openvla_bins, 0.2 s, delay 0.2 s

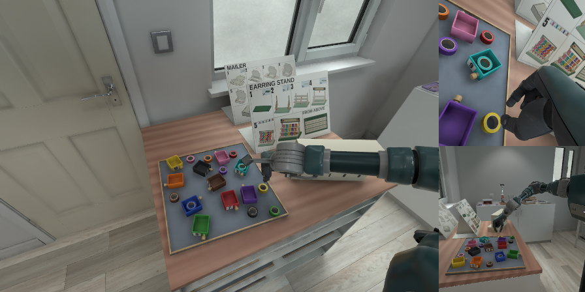R 160 105 684, 1 74 67, 1 -67 74, 5, tips 15 33 124, 16 61 125, 6 44 74, -10 41 65, -22 39 60. Base. Head -23 42. Camera 1431, 0 -74 -67

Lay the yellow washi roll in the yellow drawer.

129 138 137 128 128 128 11 128 128 128 128 128 128 128 128 128 128 128 128 128 128 128 128 128 128 128 128
